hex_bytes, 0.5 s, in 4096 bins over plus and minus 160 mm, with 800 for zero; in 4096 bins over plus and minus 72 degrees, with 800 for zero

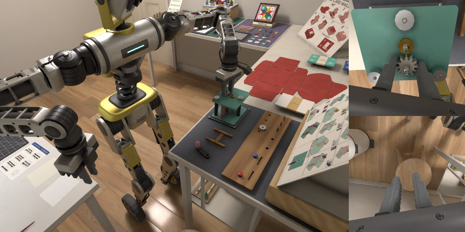R -284 521 370, 0 100 0, 26 0 97, 20. L 195 590 841, 0 100 0, -81 0 -59, 33. Base. Camera 715, -5 65 76, 100 8 0

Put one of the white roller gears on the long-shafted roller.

800800800800800800D1B8027FF7F77F87F68008CA800800800
